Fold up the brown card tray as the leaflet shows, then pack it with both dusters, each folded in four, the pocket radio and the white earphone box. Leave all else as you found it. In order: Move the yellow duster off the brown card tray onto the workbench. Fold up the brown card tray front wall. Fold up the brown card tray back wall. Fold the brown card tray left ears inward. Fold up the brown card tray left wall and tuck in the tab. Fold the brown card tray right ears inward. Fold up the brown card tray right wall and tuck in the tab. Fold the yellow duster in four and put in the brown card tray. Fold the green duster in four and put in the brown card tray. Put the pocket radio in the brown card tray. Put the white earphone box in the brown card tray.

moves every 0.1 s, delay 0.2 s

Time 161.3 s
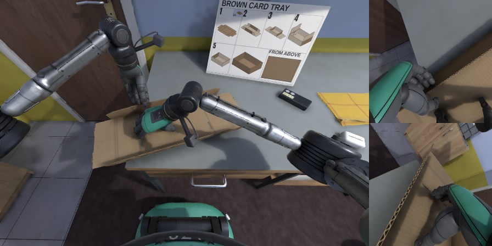C555 R477607311494597525402500478096t515489622i521606624m504606625r487607621l472604602e578576276 L465592332517579441521439424031t515475624i521430625m504428626r488431621l473429609e405555281 E500544

L503509489t500496500
L503509491t501491498i499505499m500504499
L502508493t501487497i499508498m500504499
L501506496t500503500i500503499m500501500
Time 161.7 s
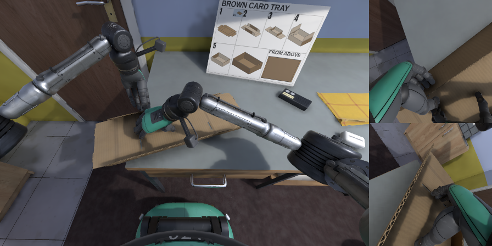C555 R477607311494597526402500478096t515489622i521606624m504606625r487607621l472604602e579576276 L466594329517578440522438425025t515471624i521430626m504431625r488432621l473429609e404556280 E500544

L500505497499500500500i500502500
Lt499509502
hold
Li500502500
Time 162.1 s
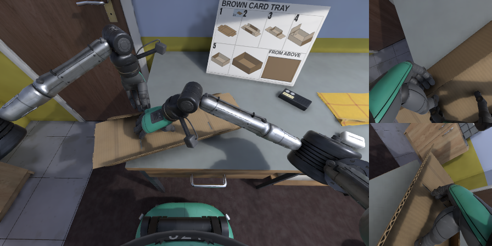C555 R477607311494597526402500479096t515489622i521606624m504606625r487607621l472604602e579576276 L466594328517578440522438425025t515473624i521432625m504433625r488432621l473429609e403557279 E500544

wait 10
Ri500498500
Rt499504501i500498501
Ri500499501 Li499502500
hold
hold
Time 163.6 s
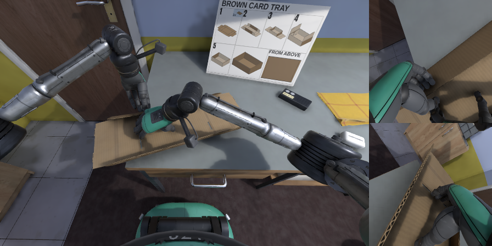C555 R477607311494597526402500478096t515488622i521605625m504606625r487607621l472604602e579576276 L466594328517578440522438425027t515474624i521432625m504433625r488432621l473429609e403556279 E500544

Ri500500499
Ri500501499 Li500502500
hold
Rt500504500
